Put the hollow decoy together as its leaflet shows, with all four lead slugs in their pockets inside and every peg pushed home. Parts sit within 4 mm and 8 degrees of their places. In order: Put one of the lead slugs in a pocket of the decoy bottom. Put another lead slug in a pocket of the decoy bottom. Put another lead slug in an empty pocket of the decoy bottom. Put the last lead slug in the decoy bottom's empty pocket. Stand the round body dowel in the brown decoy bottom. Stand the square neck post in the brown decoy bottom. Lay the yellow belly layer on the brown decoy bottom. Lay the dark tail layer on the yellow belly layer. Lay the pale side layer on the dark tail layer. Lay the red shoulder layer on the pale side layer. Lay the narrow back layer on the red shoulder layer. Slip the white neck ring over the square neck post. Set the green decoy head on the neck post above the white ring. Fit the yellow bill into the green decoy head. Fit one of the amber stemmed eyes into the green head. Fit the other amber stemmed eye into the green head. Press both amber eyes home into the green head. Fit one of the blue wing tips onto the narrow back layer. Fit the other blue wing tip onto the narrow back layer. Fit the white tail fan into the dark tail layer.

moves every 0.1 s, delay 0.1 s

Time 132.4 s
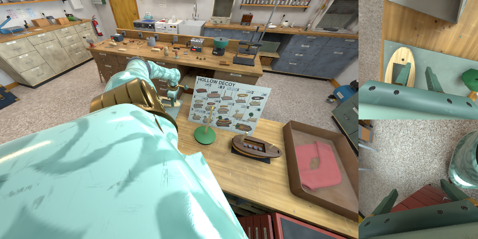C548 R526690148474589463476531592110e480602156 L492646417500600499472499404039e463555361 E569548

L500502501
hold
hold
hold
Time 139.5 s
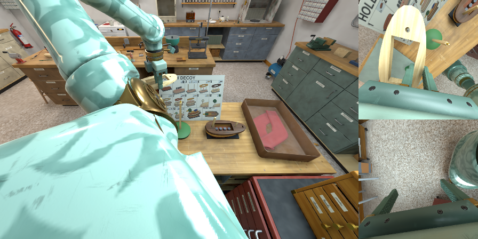C548 R526690148474589463476531592110e481602156 L477582374500600500550500413022e433488326 E569548

B514488421
B513488422
B513488425
B512489429
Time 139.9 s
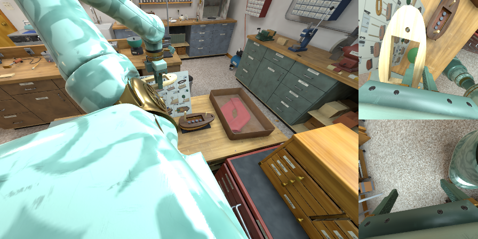C548 R526690148474589463476531592110e480602156 L477582374500600500550500413022e437488328 E569548

B512491435
B510492443
B509493452
B507494461
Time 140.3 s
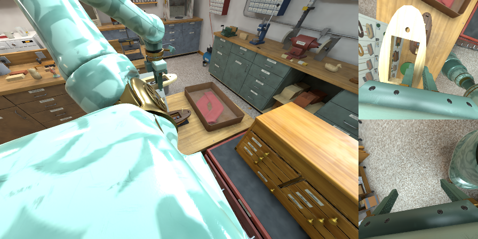C548 R526690148474589463476531592110e481602156 L477582374500600500550500413022e435488327 E569548

B505496471
B503498482
hold
hold
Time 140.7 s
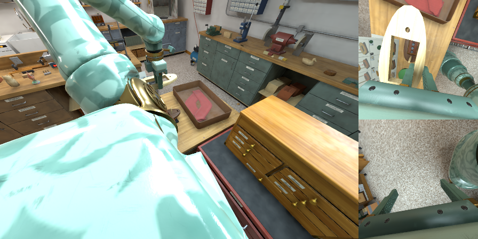C548 R526690148474589463476531592110e480602156 L477582374500600500550500413022e437488328 E569548

hold
hold
hold
hold
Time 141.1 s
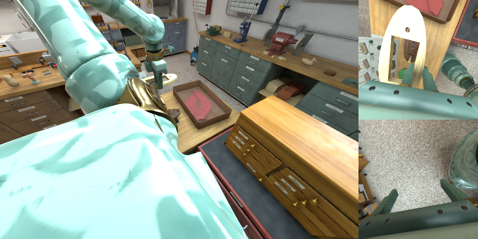C548 R526690148474589463476531592110e480602156 L477582374500600500550500413022e437488328 E569548

hold
L498507498500499500500e495507503
L498517497e491515507
L498534497500499500500e494520515
L498548498500499500500
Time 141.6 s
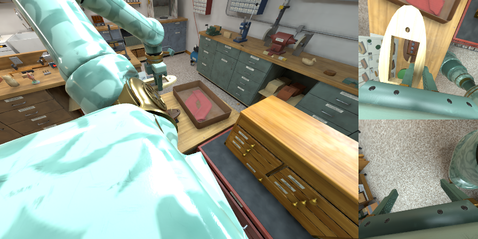C548 R526690148474589463476531592110e480602157 L477586374500600500551500414022e435492330 E569548

L500558499500499500500
L500560500e515525532
L500549500e515522526
L499534499
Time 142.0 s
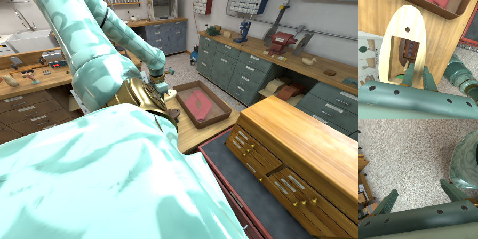C548 R526690148474589463476531592110e480602156 L477609373500600499552499414022e438502341 E569548

L499519499
L500508500
L500502500
hold
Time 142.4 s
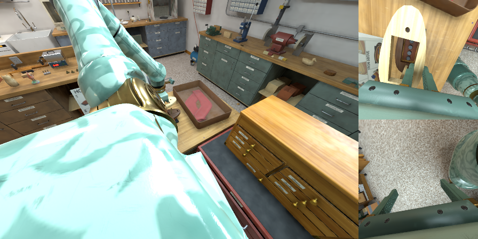C548 R526690148474589463476531592110e480602156 L476619373500600499552500414022e441507346 E569548

hold
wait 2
L500504500
L500508500
L500510500500499500500
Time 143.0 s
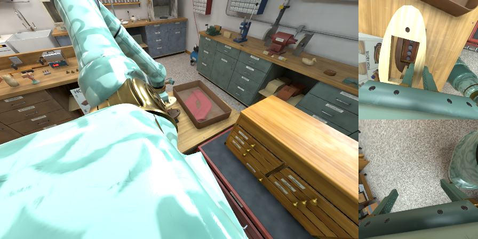C548 R526690148474589463476531592110e480602156 L476620373500600499552500414022e441507347 E569548

L500508500
L500505500
L500503500
hold
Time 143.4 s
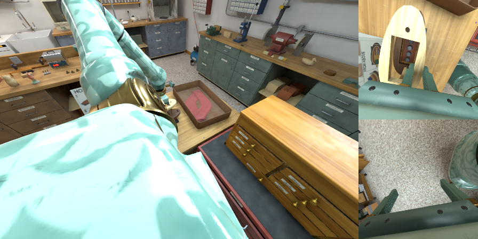C548 R526690148474589463476531592110e480602156 L476624373500600499552499415022e442510348 E569548

hold
hold
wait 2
L500508500
L500517500
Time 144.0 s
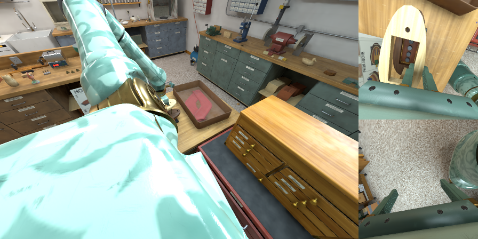C548 R526690148474589463476531592110e480602156 L476624373500600499552499415022e442510349 E569548

L500521500
L499518500
L499512500
L500506500
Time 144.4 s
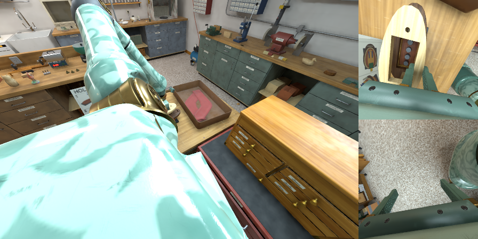C548 R526690148474589463476531592110e480602156 L476633373500600499552499415022e444515352 E569548

L500502500
hold
hold
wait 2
L500507500500501500500
